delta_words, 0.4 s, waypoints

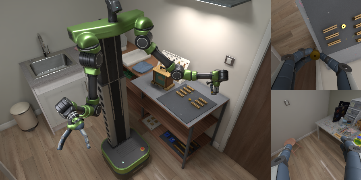R -348 834 584, 3 51 -86, -100 0 -3, 126, tips 0 -75 146, 12 74 147, -12 74 147. L 630 1077 1276, -1 100 1, -11 -1 99, 16, tips 0 17 145, 12 -17 146, -12 -16 146. Base. Camera 1331, -2 63 78, 100 4 0

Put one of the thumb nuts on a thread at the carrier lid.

R left 4 up 2 away 5 tipaway 0i500500500 L left 3 up 3 away 4 tipaway 0 close 15t500483493i500515495m500516494 B427500500
